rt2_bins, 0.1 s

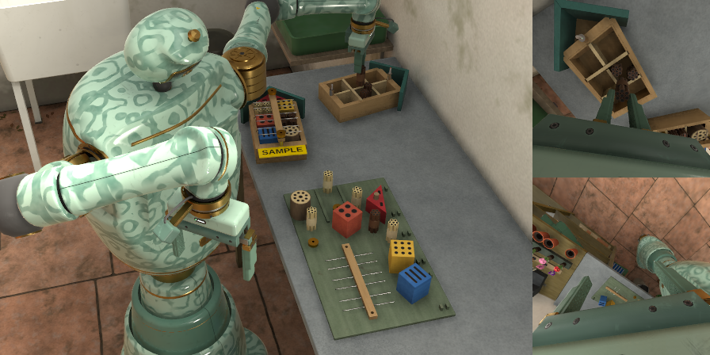R 440 -261 456, -1 0 -100, -96 -26 1, 110. L 61 745 142, 0 0 -100, 30 -96 0, 24. Base. Camera 968 -748 1262, -48 57 -67, 77 64 -2

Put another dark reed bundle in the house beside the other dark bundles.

0 128 128 128 128 128 128 0 128 128 126 128 128 128 209 128 128 128
